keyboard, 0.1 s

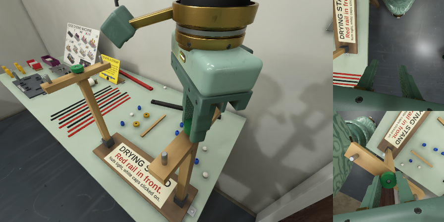R 41 164 154, 0 100 0, -21 0 98, 28. L -307 180 126, 0 100 0, -69 0 -73, 41. Base. Head -3 41. Camera 1307, 0 66 75, 100 0 0

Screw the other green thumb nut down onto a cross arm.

R> e10 z10
